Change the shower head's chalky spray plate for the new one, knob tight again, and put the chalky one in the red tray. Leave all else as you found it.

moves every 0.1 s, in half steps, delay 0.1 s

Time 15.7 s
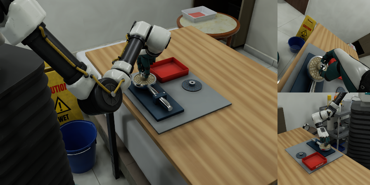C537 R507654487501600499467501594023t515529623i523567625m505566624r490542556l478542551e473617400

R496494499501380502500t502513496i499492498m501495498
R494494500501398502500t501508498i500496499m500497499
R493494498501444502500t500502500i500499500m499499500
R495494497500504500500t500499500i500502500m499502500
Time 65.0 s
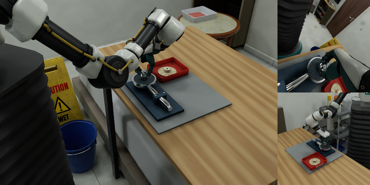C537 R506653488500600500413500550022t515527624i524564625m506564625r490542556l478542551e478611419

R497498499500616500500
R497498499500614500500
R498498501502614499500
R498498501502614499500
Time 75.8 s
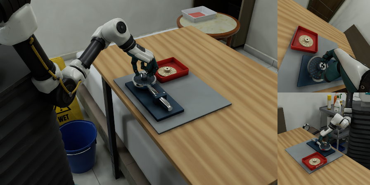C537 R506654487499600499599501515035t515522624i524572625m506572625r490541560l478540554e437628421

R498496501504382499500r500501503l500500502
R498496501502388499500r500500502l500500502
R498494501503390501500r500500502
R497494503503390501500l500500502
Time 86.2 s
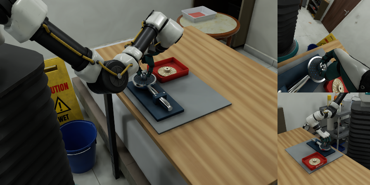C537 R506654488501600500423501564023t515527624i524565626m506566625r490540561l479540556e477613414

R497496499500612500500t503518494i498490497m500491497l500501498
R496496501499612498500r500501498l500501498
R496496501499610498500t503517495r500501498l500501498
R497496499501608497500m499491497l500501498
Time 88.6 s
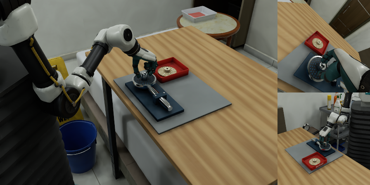C537 R506654487500600499581501559034t516522624i524572626m506571625r490541560l478540555e443629410

R496494501503388501500r500500502l500500502
R497496503503388501500r500500502
R499496503501388504500
R501494502501388504500l501500501
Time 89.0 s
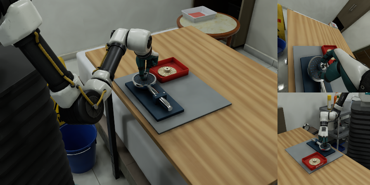C537 R506654487501600499516501599034t515522624i524571626m506572626r490541565l478540558e463622397

R501494502501386502500
R499494503503384501500t500503501i500495500m500496500l501499501
R499494503501382502500t500510501i500494500m500494500
R499494503501382502500t500505500i500494500m500494500
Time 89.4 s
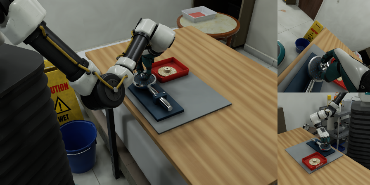C537 R506654487501600499441501581033t515523624i524570626m506571626r490540566l479540559e476615406

R496492501501412504500t500507499i500498499m500499499
R496492501499458503500t500506498i499496499m500497499
R497494499498488501500t500514496i499493498m500495498r500500498l500501498
Rt501520494i498490498m500491497r500500497l501500497
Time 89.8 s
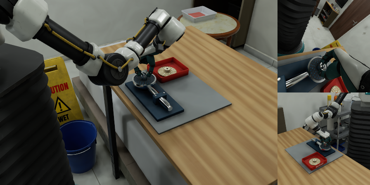C537 R507654488500600500406500534025t516527625i524566625m506567625r490540566l479539559e477610425

R496494499i498490497l501500497
Rt501519494m500491497r500500497l501500498
Rr500500497l500500498
Rt501520494l500500498
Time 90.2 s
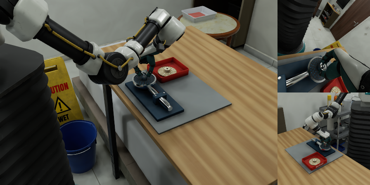C537 R506654488500600500406500533022t516528625i523565625m506566625r490540562l479539556e477610425

R496492499r500500497l500500498
hold
Rt500520494r500501497l500501498
hold
hold
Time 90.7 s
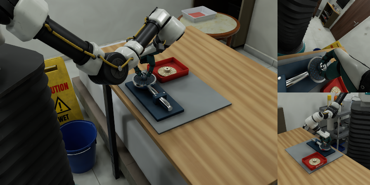C537 R506654488500600500406500533022t515528625i523565625m506566625r490540559l479539554e477610425

R497494499502548499500i499491498r500501499l500501499
R497494499499594498500
R497494499500616500500
R497494499500618500500r499501499l500501499
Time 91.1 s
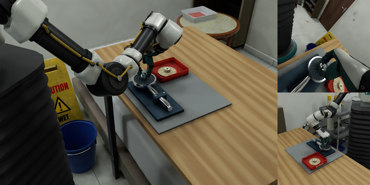C537 R506654487500600499427501568022t514529625i524565626m507566625r490542557l478541552e477612415

R496494501500616500500
R496494501502612499500
R496496501501610497500t504519494r500501499
R498496501499610498500
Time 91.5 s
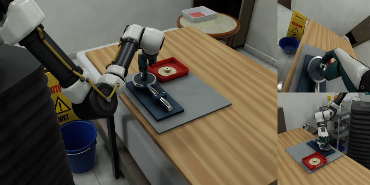C537 R506654487499600500498500600022t513529624i524565626m507567626r490542556l478542551e470618397

R498494501497608499500
R498496501497608499500
R498496501497612499500
R498496501497616499500
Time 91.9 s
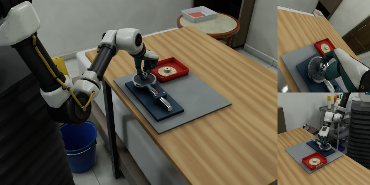C537 R506654487499600501567500574022t514529625i524565626m507566626r490543556l478542551e451628403

R498496501496622499500
R497496499496628499500t504519494
R497496499497630499500
R497496499498630501500
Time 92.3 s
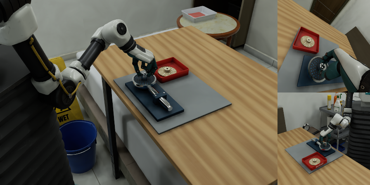C537 R506654488500600500600500497022t515529625i524565626m507566625r490543556l478542551e436628422

R497496499498626501500t503517495m499492497
R497494499497588499500t501508498i499496499m500496499
R497494499497534499500t499500500i500501500m500501500
R497496497500468500500t500498500i500503500m500503500
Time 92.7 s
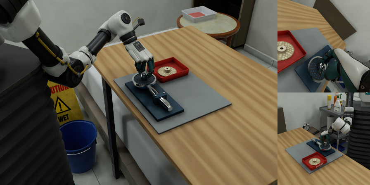C537 R506654488500600499573499432023t515528625i524565626m506566626r490543556l478542551e441620440

R495496497503414501500t500496500i500505500m500505500
R495496497501384502500t500494500i500507500m500506500r500499502l500499501
R497496499500374500500i500504500m500503500r500498506l501498505
R500496500502374499500t500498500i500501500r500499505l500498504
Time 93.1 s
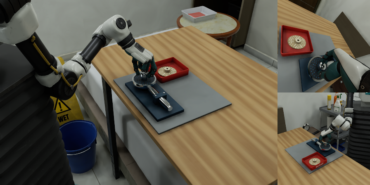C537 R506654487499600499599501484034t515523625i524572626m506572626r490542557l478541551e436625431

R500496500502372499500m500499500r500499503l501498504
R498496501502376499500r500500502l501498503
R498496501502382499500r500500502l501499503
R496496501503388501500r500500502
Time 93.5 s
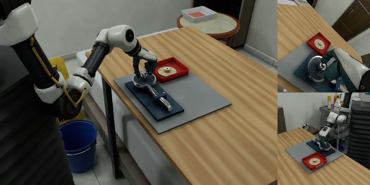C537 R506654487500600499576501565035t515522625i524572626m506572626r490541562l479538557e443629411

R496494501503390501500r500500502
R496496501503388501500r500500502l500500501
R498496501503388501500r500500502l500500501
R499494503501386504500
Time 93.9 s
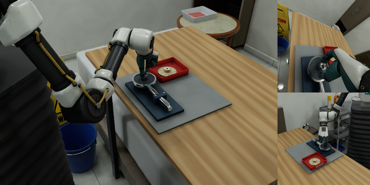C537 R506654487501600499509501600035t515522625i524572626m506572626r490541564l479538559e463623397

R499494503501386504500r500499501l500501501
R499494503503384501500t500504500i500496500m500497500
R499494503503384501500t500507500i500493500m500494500
R499494503501380502500i500493500
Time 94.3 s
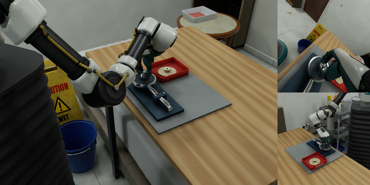C537 R506654487501600500435501576031t515524625i524570626m506570626r490540566l478539560e476615406

R496494501501408502500t500506500i499493500m500494500
R496494501499452503500t500504499i499495499m500498499
Rt501512496i499493497m500496498r500500498l501500498
Rt501520494i499491497m500494497r500500497
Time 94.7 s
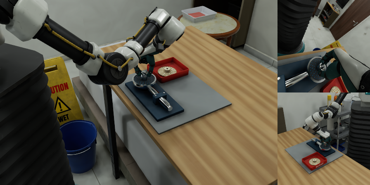C537 R506654488500600500406500534024t516526625i524566626m506565626r490540566l478539560e477610425

Rt501520493i498490496m500493497l501500497
R496494499500510500500t501522493i498488497m500491497r500500497
R496494499500550500500t501523492i498487496m499490496r500500497l501500498
R496494499499590498500t502524492r500500497l500500498
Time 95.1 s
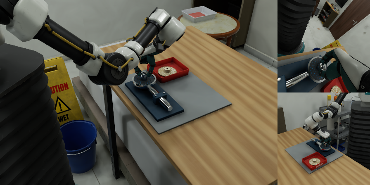C537 R507654488500600500407500536022t515528624i524565625m506565625r490540563l479539557e477610425

R497494497499612498500r500500497l500500498
R495494497502616499500l500500498
R496494499502614499500r500501497l500501498
R496494499500612500500
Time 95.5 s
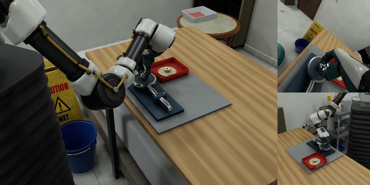C537 R506654487500600500460500592021t514529624i525564626m505565625r490540559l479540554e475615403

R496496501500610500500
R496496501499610498500t505524492r499501499l500501498
R498494501499610498500
R498496501497612499500
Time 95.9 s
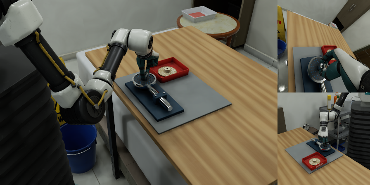C537 R506654487499600500535500594021t513529624i525564625m505566625r490541557l478541552e461623397

R498496501497616499500t506524492r500502499l500501499
R497496499497614499500
R497496499497606499500
R498496501496594499500t511523492
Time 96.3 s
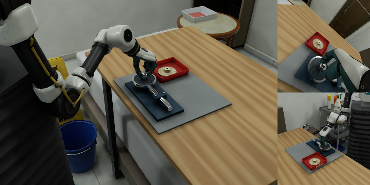C537 R506654488499600501591500542020t509530624i525564625m506566625r490543556l478542551e441629412

R497496499496578499500
R497494499497560499500t515523492i496488496m500488495
R497494499499536498500
Rt517523492i496487495
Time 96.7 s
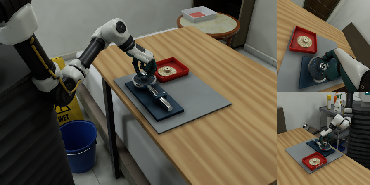C537 R506654487500600500600500494019t508530623i525564625m506565625r490543556l478542551e436627425

Ri497486495m500491497
hold
Rt516523492i496485495m500492497
R497494503501498502500t510514496i498491497m500495498
R497494503501488502500t502502500i500498500m500499500
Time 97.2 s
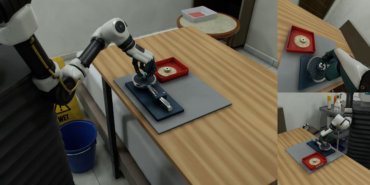C537 R506654487501600500600499491019t510530624i525565625m506564625r490543556l478542551e435627426

R497490503500484500500t500498500i501501500m500501500
R497480503500488500500t500497500i500503500m500503500
R497460503t500500499i500500499m500500499
R499430503t500499499i499501499m500501499
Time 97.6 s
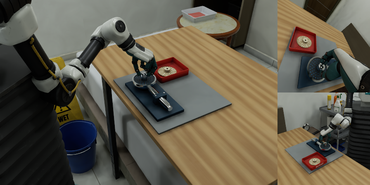C537 R506652487500600500600500499025t509527624i525568626m506567625r490543556l478542551e436627425

R498408501t502488500i499511500m500512500r500499502l500499501
R498400501t504483501i499515500m500516501r500498506l501498505
R498416501t504486501r500499505l500498504
R498440501t503493500r500499503l501498506
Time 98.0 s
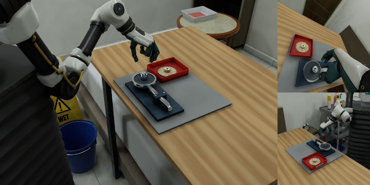C537 R506635488500600500600500500049t512515624i524579625m506579625r490541560l478540554e438625430

R498464501t502498500m500502500r500500502
R497484499r500500502l501499504
Rr500500502
Rr500500502
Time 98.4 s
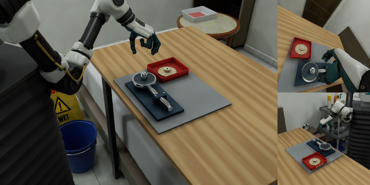C537 R506629488500600500600500500056t515511624i524582625m506582625r490541563l479539559e440623434

Rr500500502
hold
Rr500499501
R498498501r500499501
R500498500
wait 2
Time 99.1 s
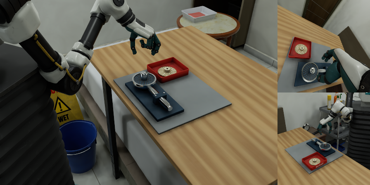C537 R506629488500600500600500500056t515511624i524582625m506582625r490540566l479539559e441623434

R497498499
hold
hold
hold
